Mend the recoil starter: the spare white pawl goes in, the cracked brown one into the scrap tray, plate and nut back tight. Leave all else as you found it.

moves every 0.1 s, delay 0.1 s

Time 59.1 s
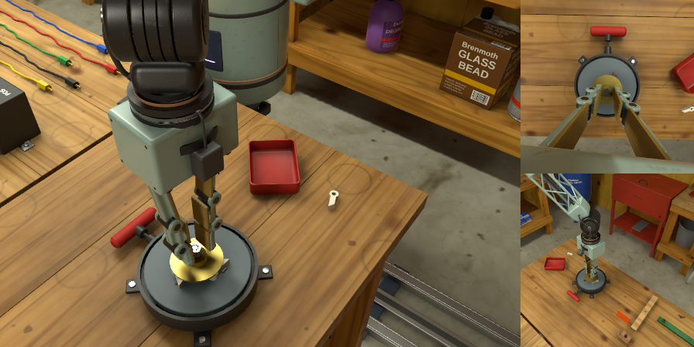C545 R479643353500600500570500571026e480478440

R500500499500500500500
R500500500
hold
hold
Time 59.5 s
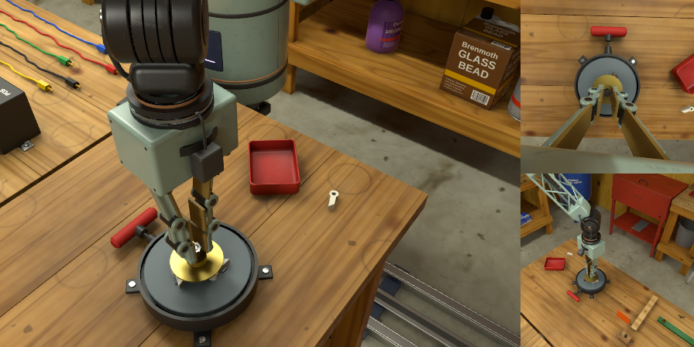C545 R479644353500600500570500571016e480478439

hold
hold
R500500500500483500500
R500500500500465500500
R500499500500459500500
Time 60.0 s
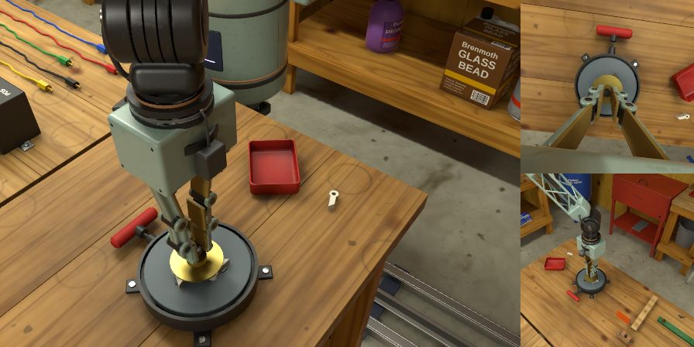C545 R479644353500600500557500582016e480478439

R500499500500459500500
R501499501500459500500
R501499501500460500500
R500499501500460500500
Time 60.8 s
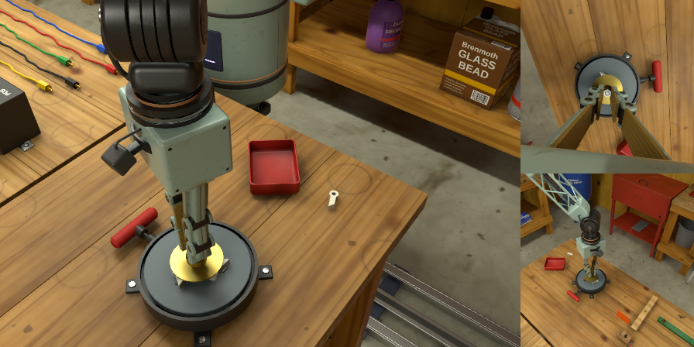C545 R479643353500600499440500580016e480478440

R501499501501460500500
R500499501500460500500
R500499501500459500500
R500499501500459500500
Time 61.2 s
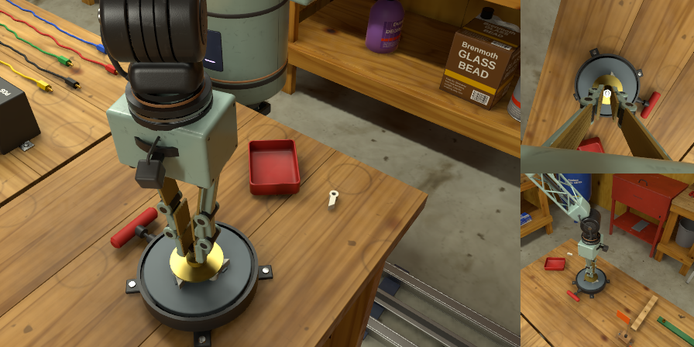C545 R479643353500600499405500530016e480478440

R500498501500459500500
R500498501500459501500
R500498501501460501500
R500498501500460500500
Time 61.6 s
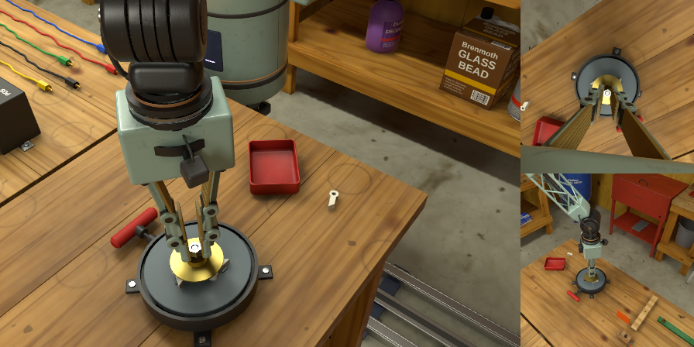C545 R479643353500600500405500468016e480478440

R500498501500459500500
R500498501500459501500
R500498501501459501500
R500498501500459500500
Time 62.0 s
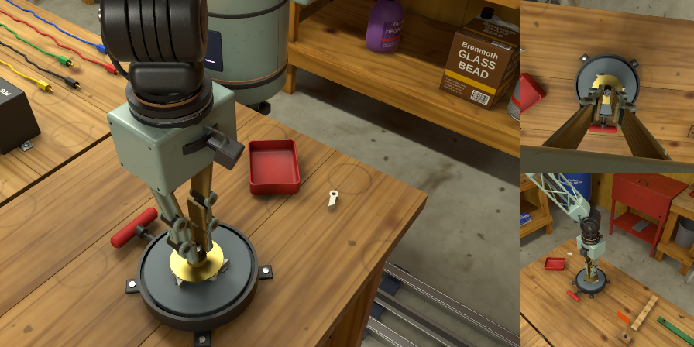C545 R479643353500600500441500419016e480478440

R500498501500460500500
R500498501500460500500
R500498501500459501500
R500498501500459501500
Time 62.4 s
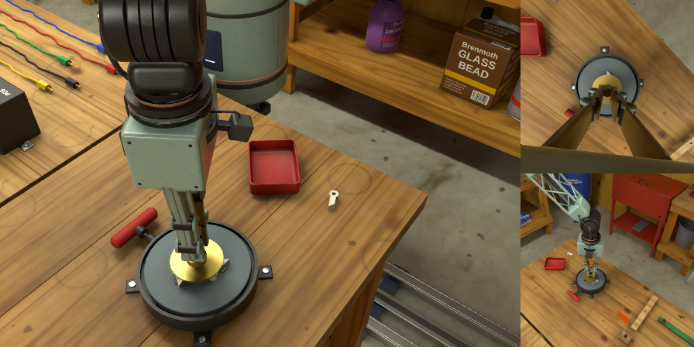C545 R479643353501600500499500400016e480478440

R500498501501459501500
R500498500501460500500
R500498500500460500500
R500499500500461500500
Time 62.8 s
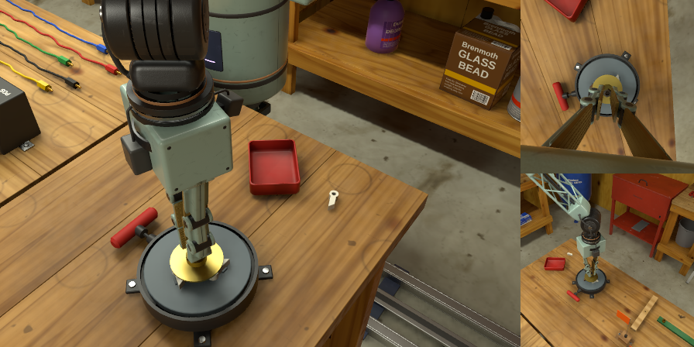C545 R479643353500600500558500418016e480478440

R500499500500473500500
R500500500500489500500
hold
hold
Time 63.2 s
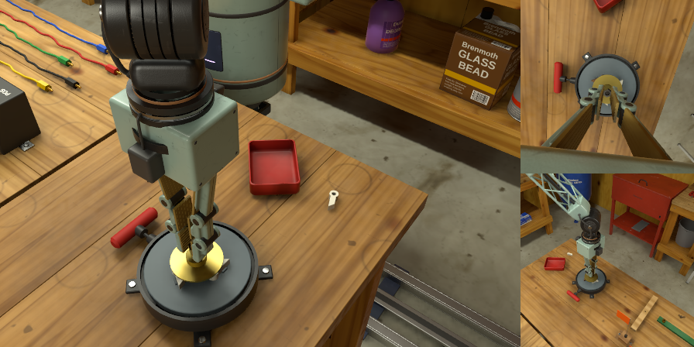C545 R479643353500600500581500441016e480478440

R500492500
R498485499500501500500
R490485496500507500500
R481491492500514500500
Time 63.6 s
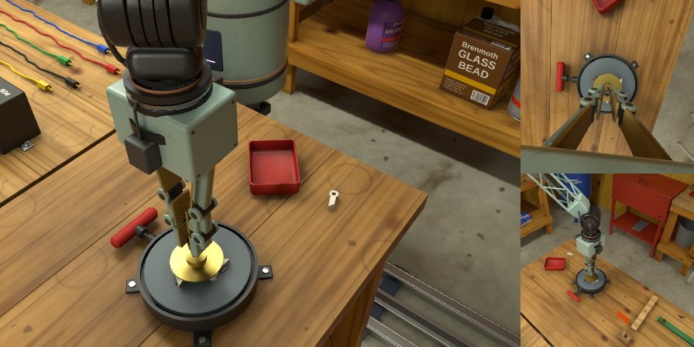C545 R478638353500600499580500439017e480476441

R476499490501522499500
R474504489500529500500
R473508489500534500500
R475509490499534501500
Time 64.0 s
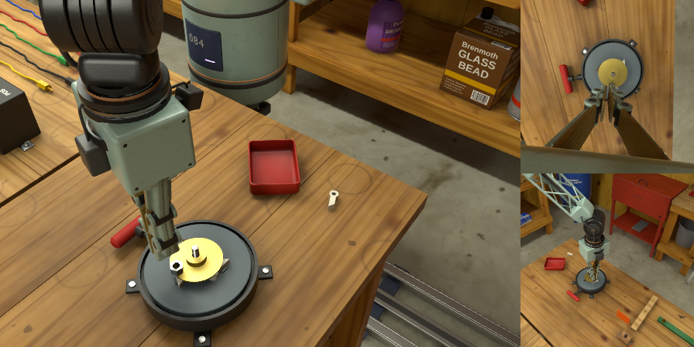C545 R468638348500600501552500415000e474478440

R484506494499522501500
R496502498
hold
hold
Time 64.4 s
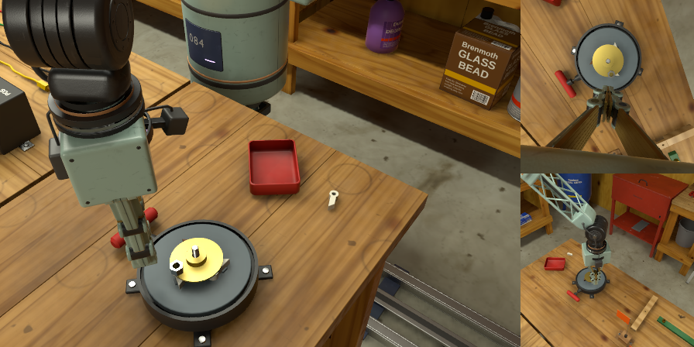C545 R462640346500600500528500404000e470482437

R505500501500496500528
R510499501500491500500
R512499501500487500500
R512499502500485500500
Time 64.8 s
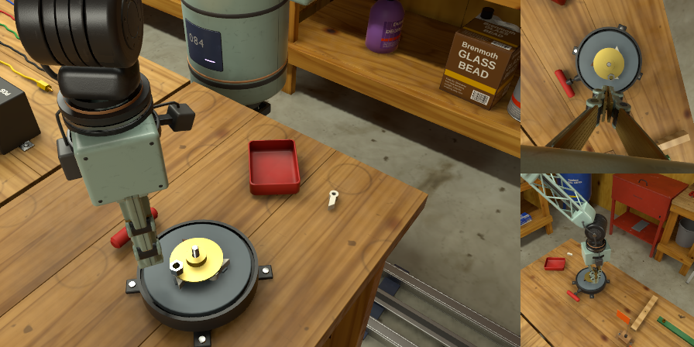C545 R465640346500600500536500407005e471481438

R512500502500484500500
R512500502500484500500
R511500502500487500500
R510499502500491500500
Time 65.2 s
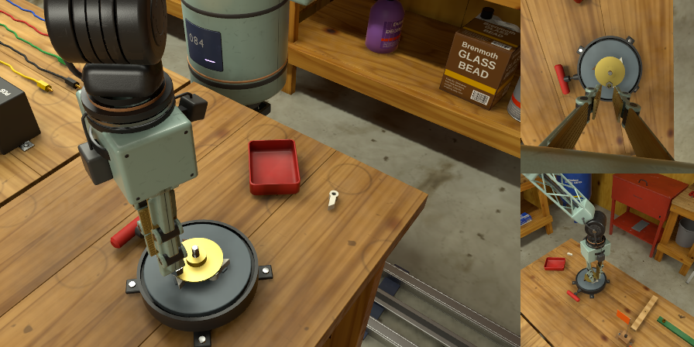C545 R470640347500600500557500418028e475480438

R506499501500495500500
hold
hold
R500510500500501499497
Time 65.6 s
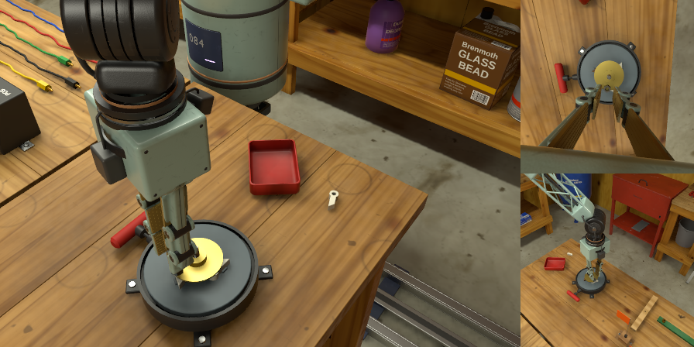C545 R472640348500600500562500422028e476480439

R500518501500502499500
R500519500
R500513500
R500507500
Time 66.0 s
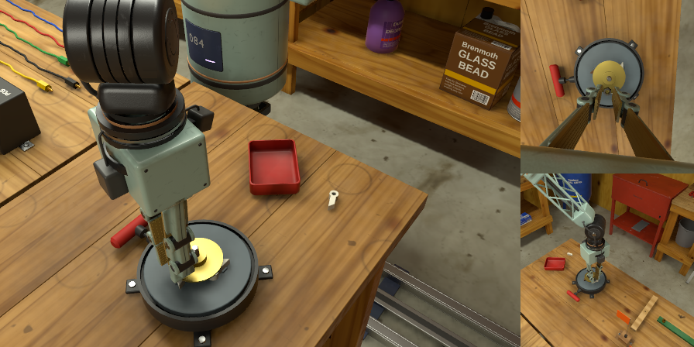C545 R472646348500600500561500421025e476483436

hold
hold
R500500500500500501475
hold
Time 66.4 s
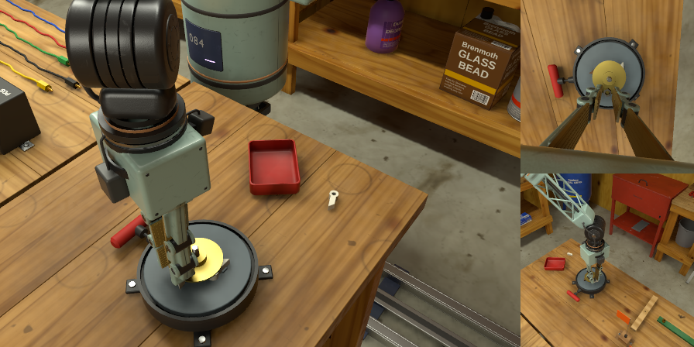C545 R472647348500600500561500421025e476483435

R501500500500500500500
hold
hold
hold
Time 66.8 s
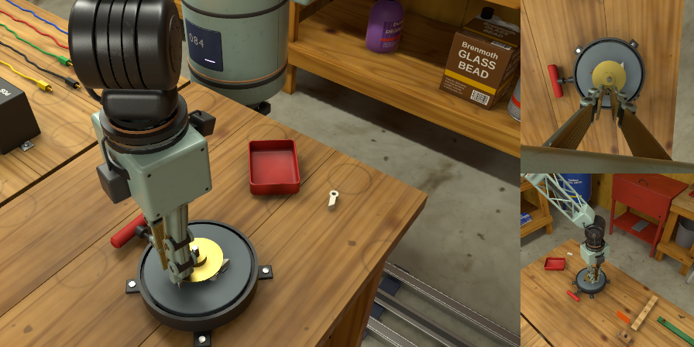C545 R472647348500600500561500421016e476483435

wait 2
R499492500
R497486499500502500500
R487488496500508500500
R476497491500515500500
R469505488500523499500
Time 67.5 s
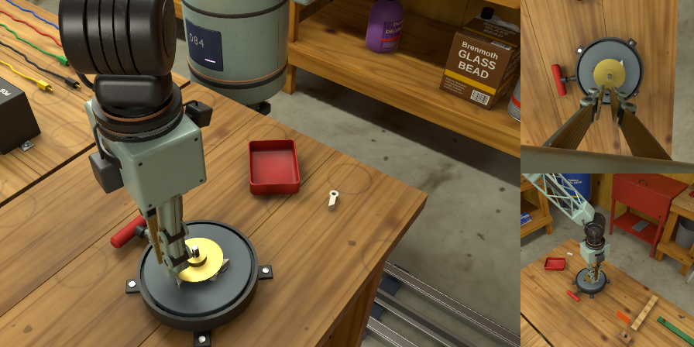C545 R470643347500600499557500418016e475482437

R466510488500531500500
R464515488500534501500
R464517488499535501500
R466519488499534501500
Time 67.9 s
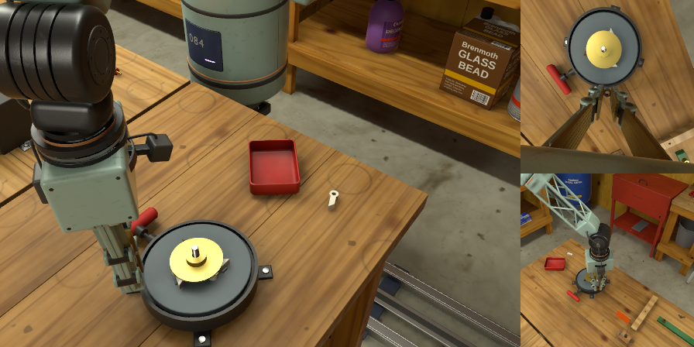C545 R456647342501600501517501401016e466488432

R469521489499532501500
R475522491499526501500
R481521494499518501500
R489517496499509501500
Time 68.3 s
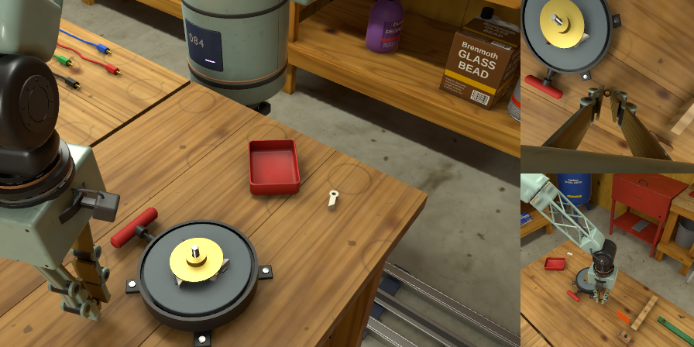C545 R442656337501600501470502405016e457497427

R496513498499503501510
R499507500
R500502501499500501500
hold
